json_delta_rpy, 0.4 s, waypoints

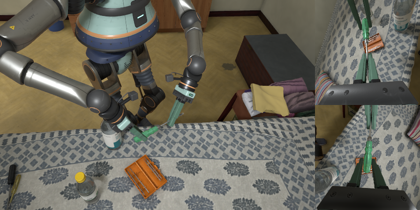R 435 -317 223, 37 36 -86, 91 -35 25, 24. L 479 -206 226, 9 -68 -73, -84 35 -42, 4. Camera 730 -609 896, -39 50 -77, 76 64 3

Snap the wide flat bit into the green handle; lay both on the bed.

{"right": {"position": {"x": -2.0, "y": -1.4, "z": -0.9}, "rotation": {"roll": 0.6, "pitch": -0.3, "yaw": -0.1}, "grip": 0.01}, "left": {"position": {"x": 1.5, "y": 1.3, "z": 0.0}, "rotation": {"roll": -0.4, "pitch": 0.0, "yaw": 0.1}, "grip": 0.28}}
